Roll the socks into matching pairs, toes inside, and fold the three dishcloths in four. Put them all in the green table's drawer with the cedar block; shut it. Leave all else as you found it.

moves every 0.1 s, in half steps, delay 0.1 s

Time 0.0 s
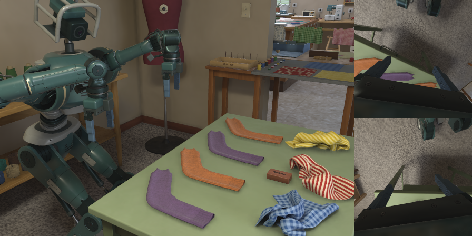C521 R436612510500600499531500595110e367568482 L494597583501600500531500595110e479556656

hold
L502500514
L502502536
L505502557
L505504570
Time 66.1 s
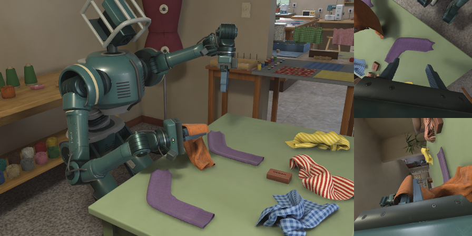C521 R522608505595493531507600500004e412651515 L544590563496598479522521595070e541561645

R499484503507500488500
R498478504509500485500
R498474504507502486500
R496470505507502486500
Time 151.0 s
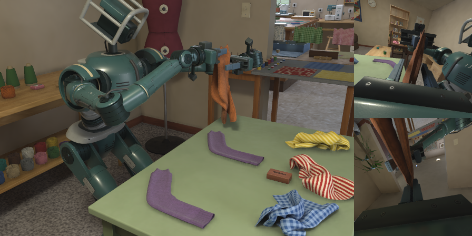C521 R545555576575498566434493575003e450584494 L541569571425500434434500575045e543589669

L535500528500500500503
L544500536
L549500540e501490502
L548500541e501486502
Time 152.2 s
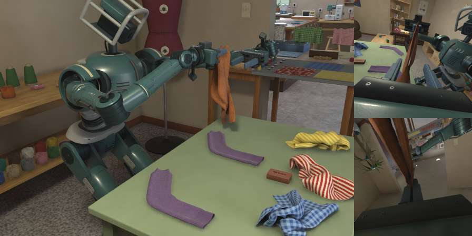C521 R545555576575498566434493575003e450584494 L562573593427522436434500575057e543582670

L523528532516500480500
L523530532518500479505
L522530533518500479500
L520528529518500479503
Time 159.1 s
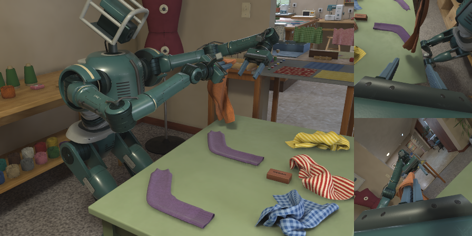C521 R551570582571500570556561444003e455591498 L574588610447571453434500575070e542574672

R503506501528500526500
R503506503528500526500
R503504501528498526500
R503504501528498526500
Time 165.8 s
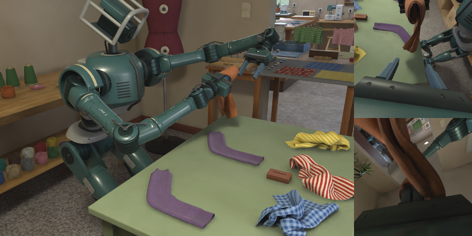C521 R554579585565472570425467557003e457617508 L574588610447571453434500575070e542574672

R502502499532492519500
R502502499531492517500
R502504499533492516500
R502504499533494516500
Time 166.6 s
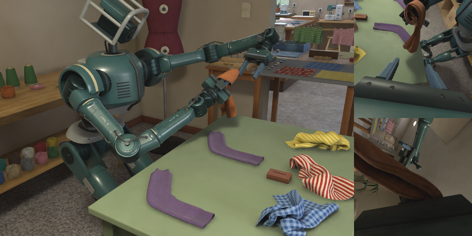C521 R555581584568459561434430526003e456630517 L574588610447571453434500575070e542574672

R504506499528498520500
R504506499528500520500
R504506499526500521500
R504508499526502521500
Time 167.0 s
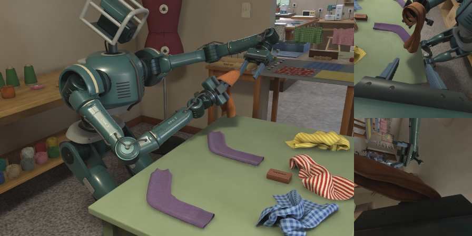C521 R556582584574457552445417510003e455633521 L574588610447571453434500575070e542574672

R506508498526502521500
R506508500527504523500
R506508500525504525500
R504510499525504525500
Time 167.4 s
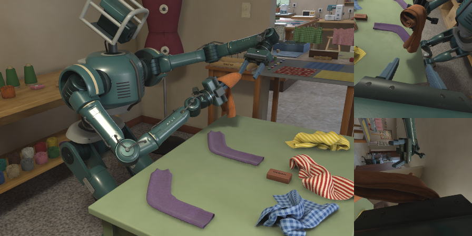C521 R557584584581461542459409494003e454636524 L574588610447571453434500575070e542574672

R504510499527502525500e500508513
R506510498529502522500e501508515
R506508498529502522500e503508516
R504510501529500524500e501512523
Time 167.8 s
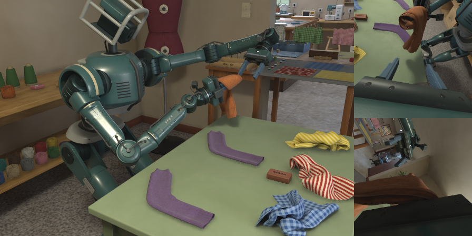C521 R558586583588468534475406476003e454638527 L574588610447571453434500575070e542575672

R504510501529496524500e501514527
R503510501529494524500
R503508501529492522500e501510521
R503508501525492517500e499510522
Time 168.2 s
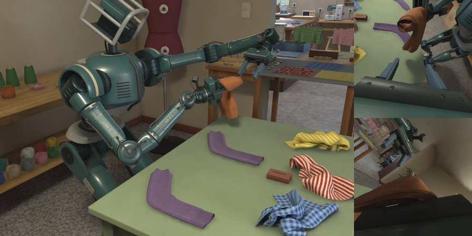C521 R559588584592477530492410456003e455640532 L574588610447571453434500575070e542575672

R503508501519494513500
R503504501516494511500
R503504501516492511500
R503504501516492511500
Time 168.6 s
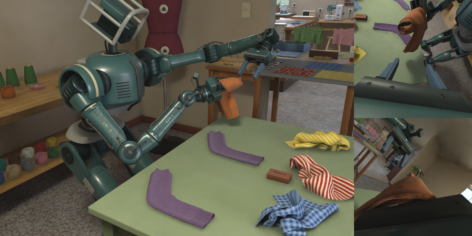C521 R559589584593481532503417444003e455641534 L574588610447571453434500575070e542575672

R501506502515492512500e499502504
R501504502515492512500
R501504502514492510500e501504508
hold
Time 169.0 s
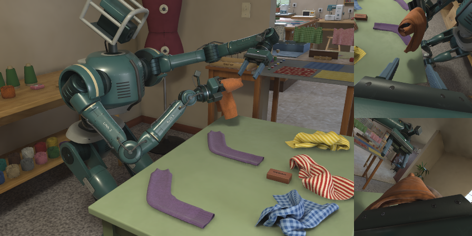C521 R560590584592486535513425436003e455641535 L574588610447571453434500575070e542575672

R501502502505498503500
hold
R500500500500500500500
hold
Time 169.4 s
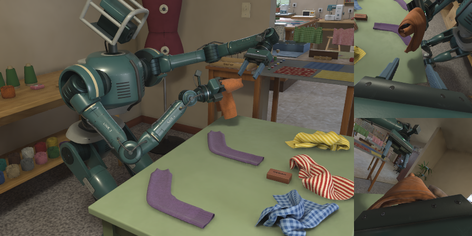C521 R560591584592486536515427434003e455642535 L574588610447571453434500575070e542575672

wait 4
R513504496507498508500 L501502502
R529508492514496516500 L503504501500500500497
R535510492516496522500 L503504503
R533512491516498522500 L504504505
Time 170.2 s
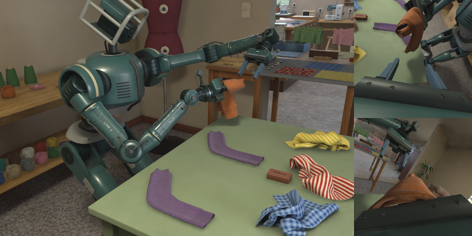C521 R563592584592491537521432430003e458639535 L574589611447571453434500575067e542575672

R529512492516498522500 L503504508
R528512495515498520500e520480502 L504506507
R528512495515498520500e517480501 L504506507
R526514495517498520500e516482505 L504506505
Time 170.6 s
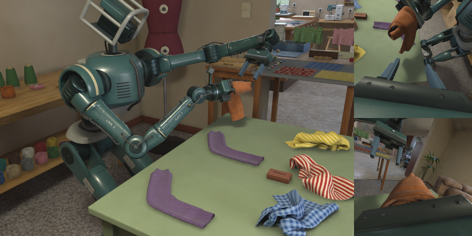C521 R570594582592501538532444423003e462635536 L575590612447571453434500575067e542575672

R524514496517498520500 L504504507500500500497
R522514497517498520500 L504504507
R520514496516498518500 L504506507
R518516498516498518500 L504506507
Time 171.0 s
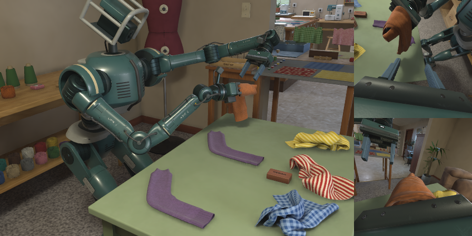C521 R575597581591509540540459418003e465632538 L576591613447571453434500575064e542576673

R516514499516496516500 L505506509
R515516499516496516500 L504508507
R513516502518496515500 L504508507
R513516502518496515500 L504508507500500500497
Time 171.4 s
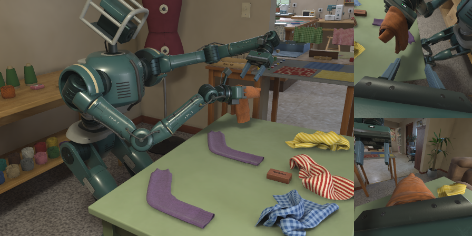C521 R578601581589515544546474415003e467630539 L577592615447571453434500575064e542576673

R511516502518496515500 L504508505
R511516501518494515500 L504508505
R509516503518494515500 L503508503
R508518504516494516500 L501508504
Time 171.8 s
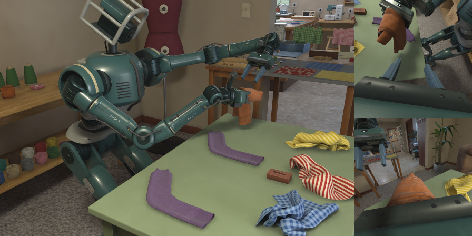C521 R580604582585518549551491415003e468628541 L578594616447571453434500575061e542577673

R506518504516494516500 L501510504
R505518503516494516500 L501510502
R504518505515492514500e506490498 L502510499501496497500
R502518506516492516500 L502510499503492497500
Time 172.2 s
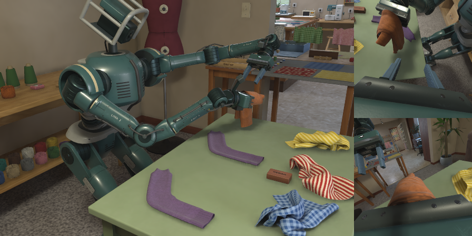C521 R582608583581522555555507417003e470626541 L578596617447571453434500575061e542578674

R502520506515492518500 L500514500505492496500
R500520506515492518500 L499516498505492496500
R498522507512492517500 L499518498505490496500e492498522
R494522508512492517500 L499518498505490496500
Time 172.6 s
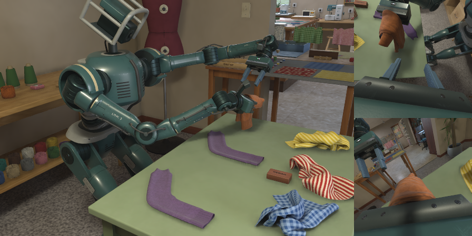C521 R582612584574525562558522422003e471624542 L578599616452574452429500571061e541578678

R491526511513492519500 L499518498505492496500
R489528512511492520500 L499520498505492496500
R487530513511494520500 L497520499505490496500
R486528515511494520500 L497520499505490496500
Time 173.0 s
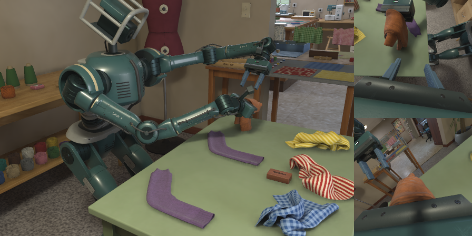C521 R580618586567530568558536427003e471624543 L578603616457577452425499566061e539579682

R484530516511494521500 L499522498505490496500
R484528514509494520500 L499524498503492497500
R484526514509494520500 L497524499503492497500
R484526514508494518500 L497522499505490496500
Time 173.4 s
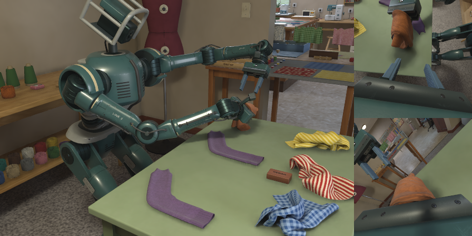C521 R576624589560534573555550432003e471625544 L578608616463579452420499561061e538580685

R485524511506494517500 L499522498505490496500
R487520511503492514500 L497522499505492496500
R487518513501492508500 L497520499505492496500
R487520511497490505500 L499520498505490496500
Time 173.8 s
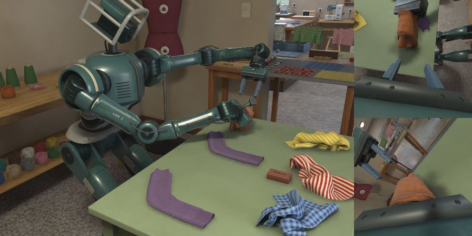C521 R573628592552537577552558437003e472625545 L577613615468582453416499555061e537581688

R487518511497490503500 L499520498505490496500
R487516511497490503500 L499518498505490496500
R487516511499490504500 L497516499503492497500
R487514511499492504500 L497516499505492496500
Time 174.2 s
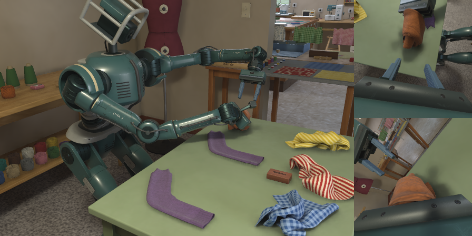C521 R570632594545540579555558439003e472624546 L577616615474584453413500549061e536582690

R487512511497492503500 L499514498505490496500
R489512510497492503500 L499510498505492496500
R494508506499494503500
L500502500500498500500
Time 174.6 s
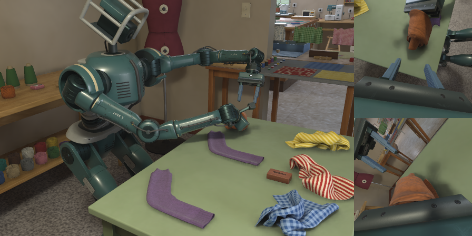C521 R568635596540543581557558442003e472624546 L577619614479587455410500544061e535582691

hold
hold
R499500498
hold
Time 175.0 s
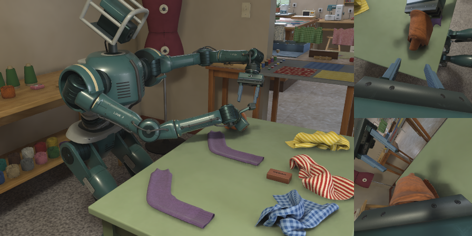C521 R568635597539543581557558442003e472624546 L577619614479586455410500543061e535582691

hold
L500502500500500500497
L497508492
L493518485500500500497
L488526477
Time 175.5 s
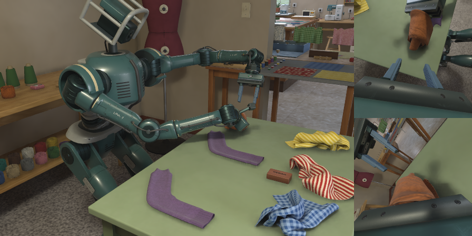C521 R568635596539543581557558442003e472624546 L577620613479586454410501543057e535583691

L487530473
L485534469
L485536467
L485536467
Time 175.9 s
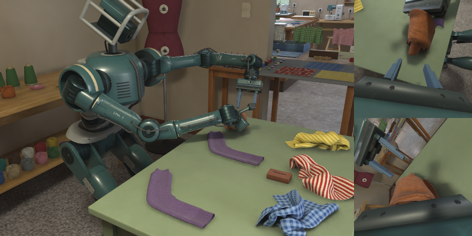C521 R568635596539543581557558442003e472624546 L574627608479587455410500543057e536585689

L485536469500500500496
L486536471
L486532471500500500495e508500487
L487528475e504502488
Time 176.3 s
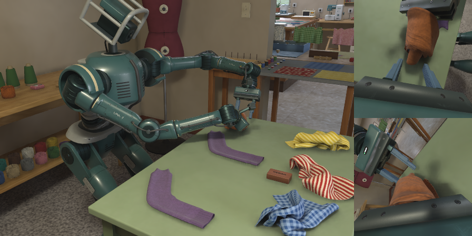C521 R568635596539543581557558442003e472624546 L571635601479587455410500543051e538587686

L491520480e505502490
L494512489e501506496
Le500502500
hold
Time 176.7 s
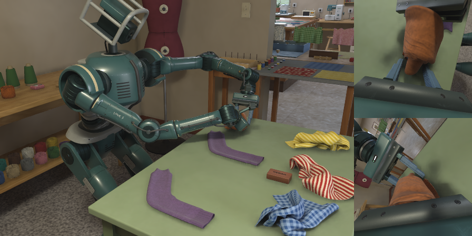C521 R568635596539543581557558442003e472624546 L569638597479587455410500543051e539587684

hold
hold
L500500500500500500495
hold
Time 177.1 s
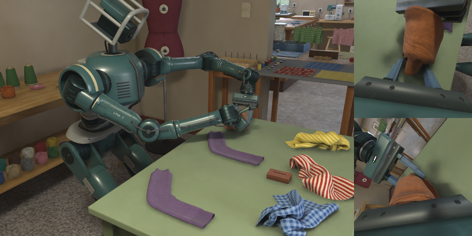C521 R568635596539543581557558442003e472624546 L569638597479587455410500543049e539587684

L500500500500500500495
L500500500500500500495
L500500500500500500495
L500500500500500500495
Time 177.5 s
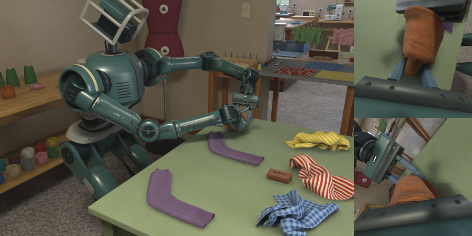C521 R568635596539543581557558442003e472624546 L569638597479587455410500543039e539587684

L500500500500500500495
L500500500500500500495
L500500500500500500495
L500500500500500500495
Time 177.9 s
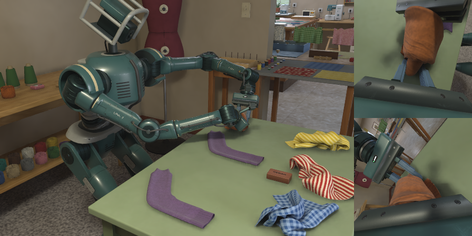C521 R568635596539543581557558442003e472624546 L569638597479587455410500543029e539587684

L500500500500500500495
L500500500500500500495
L500500500500500500495
L500500500500500500495
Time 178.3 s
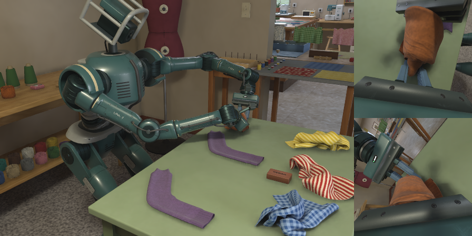C521 R568635596539543581557558442003e472624546 L569638597479587455410500543020e539587684

L500500500500500500495
L500500500500500500495
L500500500500500500495
L500500500500500500496
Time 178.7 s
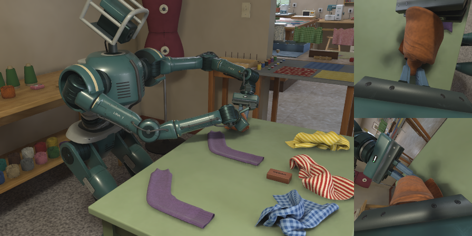C521 R568635596539543581557558442003e472624546 L569638598479587455410500543011e539587684

hold
L500500500500500500497
hold
hold
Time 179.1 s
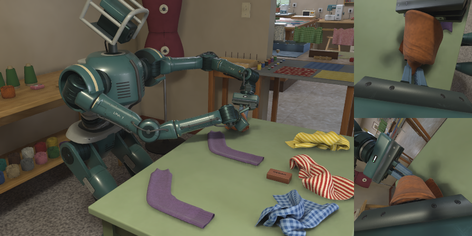C521 R568635596539543581557558442003e472624546 L569638598478587455410500543008e539587684

hold
L500500500500500500497
L500500500500500500505
L499500498500500500505
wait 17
R501500502500500500510
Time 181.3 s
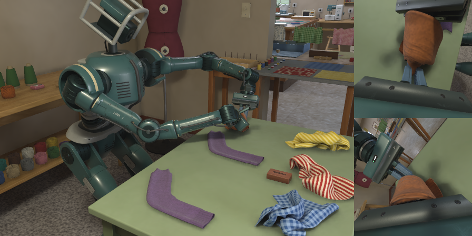C521 R568635596539543581557558442003e472624546 L569638597478587455410500543007e539587684

R501500502500500500507
hold
hold
hold
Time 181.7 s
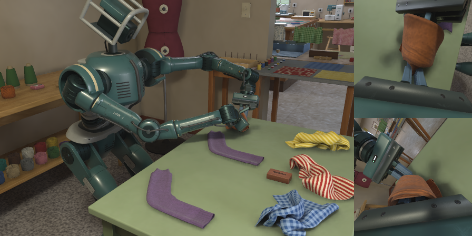C521 R568635596539543581557558442010e472624546 L569638597478587455410500543007e539587684

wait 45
R498500501
R497498499
R496498495
R495496491
R494496487
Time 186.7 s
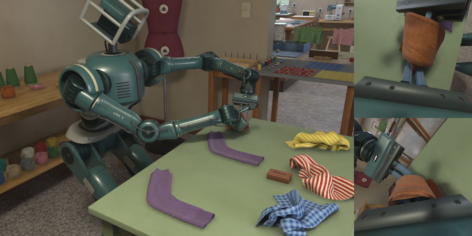C521 R567635596539543581557558442010e472625545 L569638597478587455410500543007e539587684

R492494484
R492492482
R491492480
R491494480
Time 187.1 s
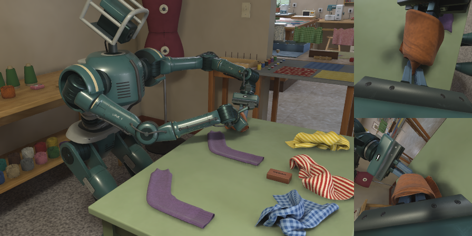C521 R566633592539543581557558442010e470626543 L569638597478587455410500543007e539587684

R489494480
R489494480
R490494478
R490494476
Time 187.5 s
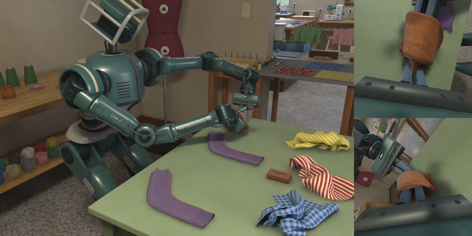C521 R563632588539543581557558442010e469627540 L569638597478587455410500543007e539587684

R487494475
R487494473
R486496471e490504476
R486496471
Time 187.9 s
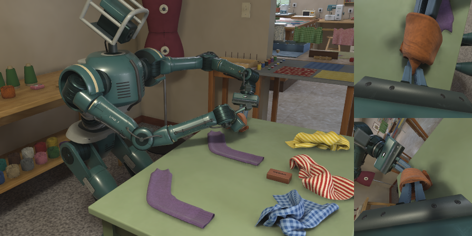C521 R561631582539543581557558442010e467628536 L569638597478587455410500543007e539587684

R486494471
R487494473
R487496475
R488496477
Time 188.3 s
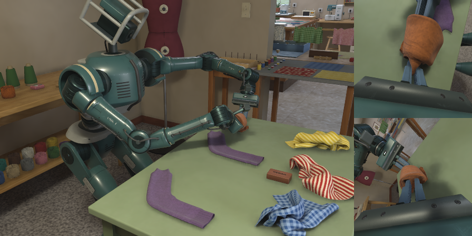C521 R558630576539543581556558442010e465629533 L569638597478587455410500543007e539587684

R489496480
R493496485
hold
hold
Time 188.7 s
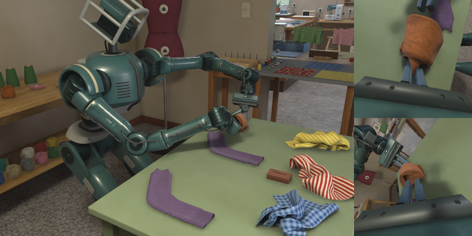C521 R556629573539543581556559442010e464630531 L569638597478587455410500543007e539587684

hold
hold
R496492493499498496500 L501500502500500500510
R491482486497498491500 L501500502500500500519
R487474479494498489500 L501500502
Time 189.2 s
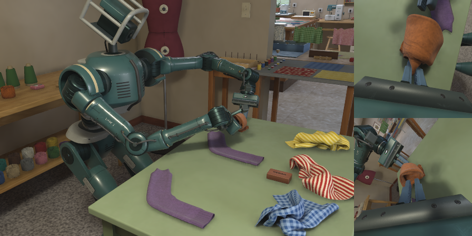C521 R556628572539543581558557442010e463630530 L569638598478587455410500543014e539587684

R485470473494498487500 L503500503
R483462468492502482500 L506496511
R479454463487504475500 L511490520
R473444456483506470500 L513484525
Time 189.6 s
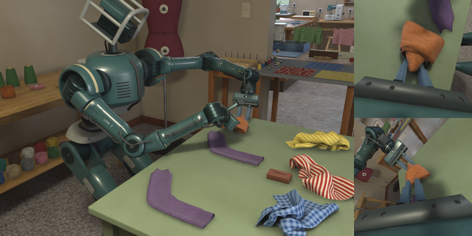C521 R552621566545542579564547439010e460631525 L570638599478587455410500543026e538587685

R468436449485506469500 L513478527501502497500
R465430446486506471500 L510468524506512492500
R464424443485506469500 L508454523512522485500
R464422443485504469500 L506440517513528483500
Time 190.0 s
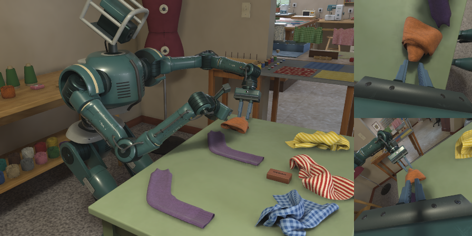C521 R546607555558539572569524432010e454631517 L572632605479589458412502548026e538584686

R464424443485504469500 L506428517514528480500
R465426446483506470500 L505420515514528480500
R467432452483506470500 L503420516515528482500
R473440456485506469500 L505428515515530482500
